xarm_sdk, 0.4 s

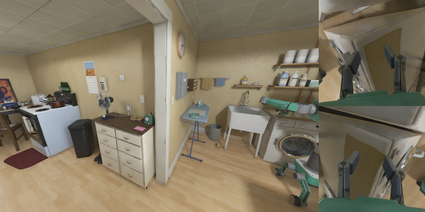R 503 -288 882, 65 -1 -76, -76 1 -65, 51. L 509 240 882, 64 0 -76, 76 -1 64, 51. Base. Camera -1782 1245 1519, 86 43 -28, 45 -89 0
right.set_servo_cartesian([502.9, -288.2, 882.1, -139.5, 0.0, -90.6])
right.set_gripper_position(374)
left.set_servo_cartesian([508.9, 239.8, 882.1, 139.9, -0.1, 89.5])
left.set_gripper_position(375)
base.move(0.0, 0.0, 0.0)

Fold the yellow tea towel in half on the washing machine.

right.set_servo_cartesian([486.7, -285.7, 854.1, -140.3, -0.1, -90.6])
right.set_gripper_position(352)
left.set_servo_cartesian([507.3, 236.5, 853.8, 139.8, -0.1, 89.5])
left.set_gripper_position(353)
